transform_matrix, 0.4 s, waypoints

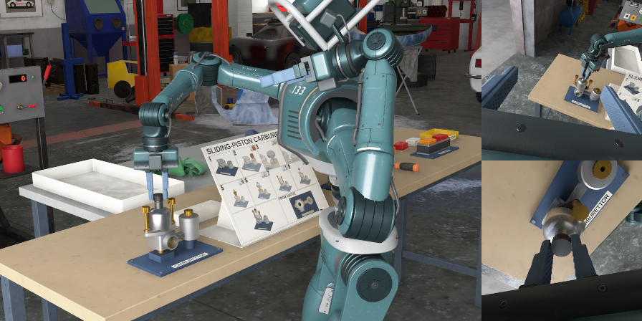R 472 -49 184, 0 0 -100, -100 -3 0, 25. L 188 294 512, 84 -46 -29, -49 -87 -7, 110. Base. Camera 308 1535 659, -3 -97 -24, -100 4 -2
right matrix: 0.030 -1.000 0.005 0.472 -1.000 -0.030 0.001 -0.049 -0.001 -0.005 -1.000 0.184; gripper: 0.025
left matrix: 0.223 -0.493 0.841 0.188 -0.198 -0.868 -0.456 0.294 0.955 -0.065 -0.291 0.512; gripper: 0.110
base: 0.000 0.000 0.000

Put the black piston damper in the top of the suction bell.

right matrix: 0.031 -1.000 0.005 0.472 -1.000 -0.031 0.001 -0.048 -0.001 -0.005 -1.000 0.183; gripper: 0.040
